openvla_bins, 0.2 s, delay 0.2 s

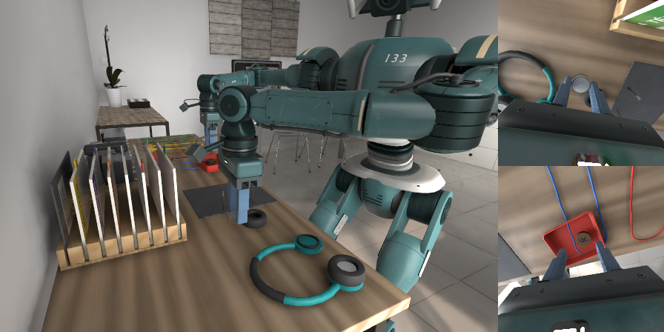R -138 -75 975, -2 95 32, -35 -30 88, 55. L -23 90 539, -3 94 33, -38 -32 87, 34. Base. Camera 1105, 2 -94 -33

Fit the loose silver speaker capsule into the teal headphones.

141 138 95 128 126 128 177 162 131 123 128 125 127 56 128 128 128
